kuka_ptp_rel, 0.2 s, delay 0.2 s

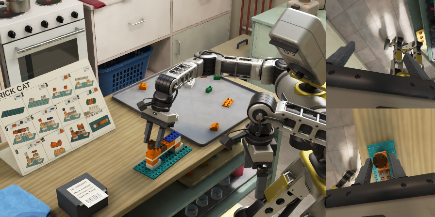R joints 89 24 -81 82 -96 79 12, 550 -44 111, 25 25 -94, 72 -69 1, 39. L joints 5 121 18 106 127 -101 23, 319 377 283, 0 0 -100, 0 -100 0, 110. Torso joints 309. Base. Camera 631 1316 1081, -7 -85 -52, -100 9 0

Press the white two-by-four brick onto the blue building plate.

R: PTP_REL {A1 1.72, A2 3.39, A3 1.39, A4 2.25, A5 2.52, A6 2.88, A7 -1.98}
R: GRIP(43.3)
